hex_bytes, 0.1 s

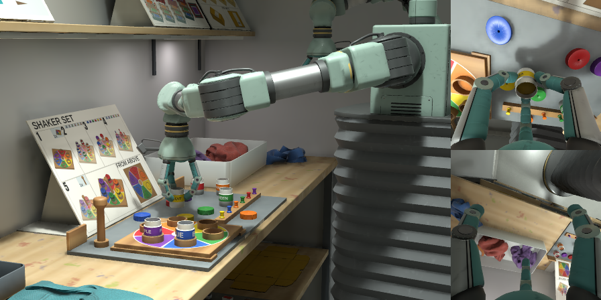R 302 142 2094, 0 100 0, -50 0 -87, 142, tips 0 -82 147, 71 41 147, -71 41 147. L -121 384 1625, -1 100 0, -39 0 92, 32, tips 0 24 146, 20 -12 146, -21 -12 145. Base. Camera 447, 0 16 99, 100 0 0

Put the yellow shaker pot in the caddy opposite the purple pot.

8038057FE8008008000008008008008008008008008008007F36A17C5800800800E09800800800800800800800800800800800800
